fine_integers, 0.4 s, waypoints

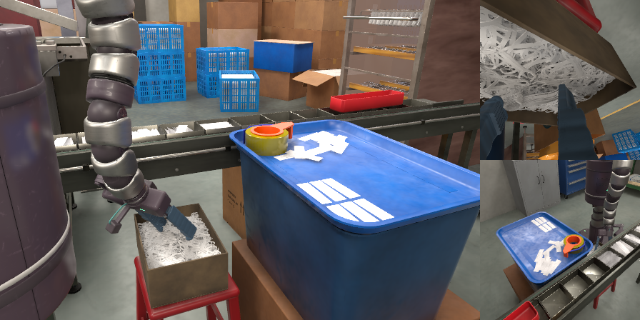R 520 28 505, 58 2 -81, 2 100 4, 80. Camera -233 -494 1056, 86 34 -37, 37 -93 1
51988,2759,50517,469,25169,472,7992

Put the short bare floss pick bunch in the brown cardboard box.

51944,2575,50334,551,25128,489,7559
